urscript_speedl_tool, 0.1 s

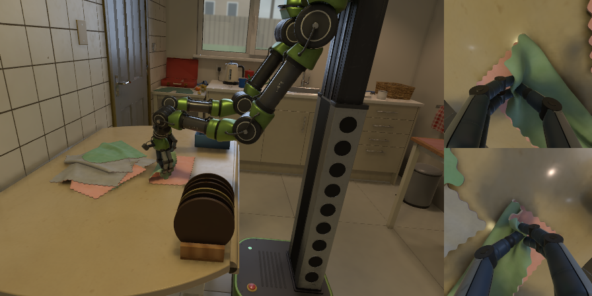R -235 520 1249, 18 97 17, 72 -25 64, 0, tips 0 0 144, 12 9 149, -12 15 143. L -211 526 1056, 19 96 -21, -64 28 72, 0, tips 0 2 145, 12 -9 147, -12 -10 147. Base. Camera 1342, 2 36 93, 100 -6 0

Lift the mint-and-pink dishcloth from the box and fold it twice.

speedl(in_tool([-0.036, 0.042, 0.020, -0.09, 0.03, 0.00]), a=5) # right
rq_move(255) # right
set_thumb([0.000, 0.000, 0.000]) # right
set_index([0.000, 0.000, 0.000]) # right
set_middle([0.000, 0.000, 0.000]) # right
speedl(in_tool([-0.026, -0.028, 0.007, 0.04, -0.01, 0.00]), a=5) # left
rq_move(255) # left
set_thumb([0.000, 0.000, 0.000]) # left
set_index([0.000, 0.000, 0.000]) # left
set_middle([0.000, 0.000, 0.000]) # left
set_base([0.000, 0.000, 0.00])
